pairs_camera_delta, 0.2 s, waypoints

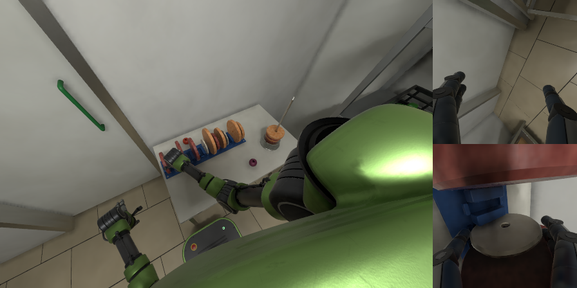R -256 101 952, -29 -14 95, -34 -91 -23, 121, tips 0 -69 146, 12 69 147, -12 69 147. L -486 381 803, -45 7 89, 54 81 21, 126, tips 0 75 145, 12 -74 147, -12 -74 147. Base. Head -29 56. Camera 922, 0 -56 -83

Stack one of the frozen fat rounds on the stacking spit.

R: grip=-19 thumb thumb_x=+0 thumb_y=+11 thumb_z=+0 index index_x=+0 index_y=-10 index_z=+0 middle middle_x=+0 middle_y=-11 middle_z=+0 | L: position x=+0 y=+0 z=+0
